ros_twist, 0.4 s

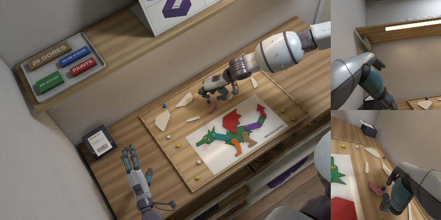R 718 -208 52, 1 0 -100, 85 52 1, 16, tips 24 32 133, 26 83 135, 9 54 93. L 660 268 171, 74 -54 -40, -52 -9 -85, 119, tips 22 14 152, 30 -130 154, 6 -130 154. Base. Camera 26 432 1402, 50 -27 -83, -65 -74 -16

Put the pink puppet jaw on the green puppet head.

right_twist: {linear: {x: -0.012, y: 0.015, z: -0.069}, angular: {x: 0.00, y: 0.01, z: 0.02}}
right_gripper: {position: 0.016}
right_thumb: {thumb_x: 0.000, thumb_y: 0.000, thumb_z: 0.000}
right_index: {index_x: 0.000, index_y: 0.000, index_z: 0.000}
right_middle: {middle_x: 0.000, middle_y: 0.000, middle_z: 0.000}
left_twist: {linear: {x: 0.000, y: 0.000, z: 0.000}, angular: {x: 0.00, y: 0.00, z: 0.00}}
left_gripper: {position: 0.119}
left_thumb: {thumb_x: 0.000, thumb_y: 0.000, thumb_z: 0.000}
left_index: {index_x: 0.000, index_y: 0.000, index_z: 0.000}
left_middle: {middle_x: 0.000, middle_y: 0.000, middle_z: 0.000}
cmd_vel: {linear: {x: 0.000, y: 0.000}, angular: {z: 0.000}}
